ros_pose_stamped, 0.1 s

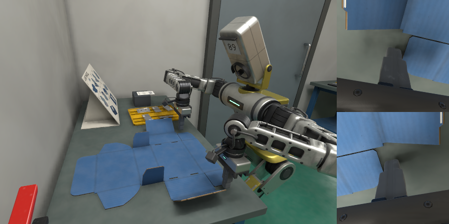R 334 -98 825, 0 0 -100, 0 -100 0, 0. L 333 305 826, 0 0 -100, 0 -100 0, 0. Base. Camera 661 690 1269, -29 -87 -39, -95 30 3
right_pose: {position: {x: 0.3335, y: -0.0983, z: 0.8254}, orientation: {x: -1.000, y: 0.001, z: 0.001, w: 0.001}}
right_gripper: {position: 0.0000}
left_pose: {position: {x: 0.3331, y: 0.3050, z: 0.8256}, orientation: {x: 1.000, y: 0.001, z: 0.001, w: 0.000}}
left_gripper: {position: 0.0000}
base: {forward: 0.0000, left: 0.0000, turn_left: 0.000}

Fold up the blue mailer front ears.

right_pose: {position: {x: 0.3339, y: -0.0974, z: 0.8204}, orientation: {x: -1.000, y: 0.001, z: 0.000, w: 0.001}}
left_pose: {position: {x: 0.3341, y: 0.3023, z: 0.8196}, orientation: {x: 1.000, y: 0.001, z: 0.000, w: 0.001}}
base: {forward: 0.0002, left: 0.0001, turn_left: 0.000}
